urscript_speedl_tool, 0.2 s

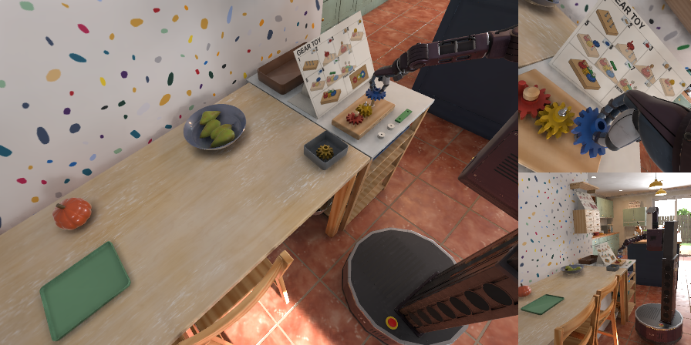R 408 696 884, -1 100 1, -61 -1 79, 17, tips 13 25 104, 20 55 105, 5 54 105, -8 34 48, -18 34 43. Base. Camera 809, -9 81 59, 99 11 0

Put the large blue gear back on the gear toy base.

speedl(in_tool([-0.003, 0.000, 0.025, 0.00, 0.00, 0.00]), a=5)
rq_move(247)
set_thumb([0.000, 0.000, 0.000])
set_index([0.000, 0.000, 0.000])
set_middle([0.000, 0.000, 0.000])
set_ring([0.000, 0.000, 0.000])
set_little([0.000, 0.000, 0.000])
set_base([0.000, 0.000, 0.00])
